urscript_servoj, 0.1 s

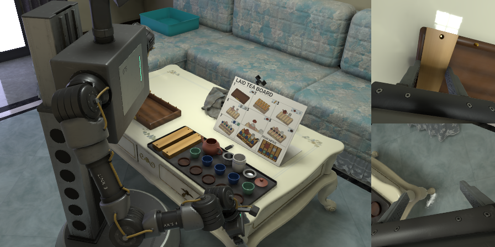R joints 19 16 -17 95 -60 -67 74, 559 -188 547, 47 14 -87, 13 -99 -9, 110. L joints -34 68 -114 31 59 14 2, -141 786 507, 0 0 -100, 81 -59 0, 53. Torso joints 545. Base. Camera 521 -1008 1505, -17 82 -54, 98 21 0
servoj([0.3309, 0.2736, -0.2914, 1.6583, -1.0515, -1.1706, 1.2996]) # right
rq_move(0) # right
servoj([-0.5947, 1.1905, -1.9938, 0.5333, 1.0219, 0.2512, 0.0290]) # left
rq_move(132) # left
set_torso([0.545])
set_base([0.000, 0.000, 0.0000])

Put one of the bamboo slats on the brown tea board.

servoj([-0.5785, 1.2001, -2.0092, 0.5575, 1.0181, 0.2436, 0.0181]) # left
rq_move(97) # left
set_base([0.000, 0.000, -0.0004])
